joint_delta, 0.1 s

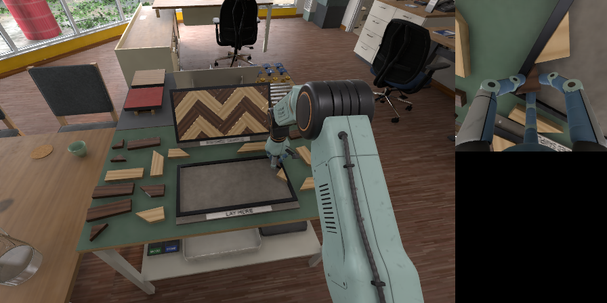R joints 14 48 80 -8 41 -91, 572 -175 31, 4 -13 -99, 13 98 -13, 26, tips 0 -20 147, 19 12 146, -19 10 146. Torso joints 290. Base. Camera 49 188 722, 66 -19 -72, -27 -96 0

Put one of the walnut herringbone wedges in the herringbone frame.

R501500500500499499485t500501500i499499499m501500499
